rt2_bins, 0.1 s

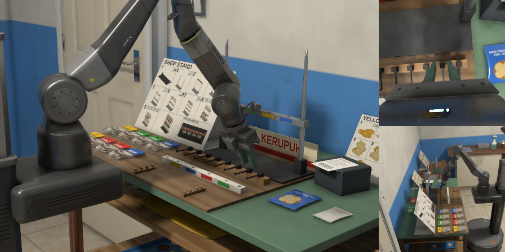R 564 -192 65, 44 1 -90, 1 -100 0, 28. Base. Camera -607 -1383 617, 60 76 -26, 78 -62 1

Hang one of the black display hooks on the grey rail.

0 128 128 125 128 128 128 189 128 128 128
